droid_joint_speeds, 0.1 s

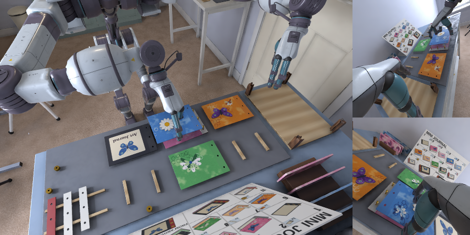R joints 119 27 -85 114 49 -92 84, 717 57 860, 0 0 -100, 100 -1 0, 81, tips 18 -4 153, 30 52 80, 5 143 153. L joints 104 76 -55 93 103 -71 -29, 733 490 941, -1 0 -100, -72 69 0, 119, tips 22 14 152, 30 -130 154, 6 -130 154. Torso joints 291. Base. Camera 1129 -100 1449, -56 23 -80, 41 91 -3

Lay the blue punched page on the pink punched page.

[-0.01, -0.04, 0.00, -0.03, -0.01, -0.01, 0.01, 0.45, 0.000, 0.000, 0.000, 0.000, 0.000, 0.000, 0.000, 0.000, 0.000, 0.00, 0.00, 0.00, 0.00, 0.00, 0.00, 0.00, 0.00, 0.000, 0.000, 0.000, 0.000, 0.000, 0.000, 0.000, 0.000, 0.000, 0.000, 0.000, 0.000, 0.00]
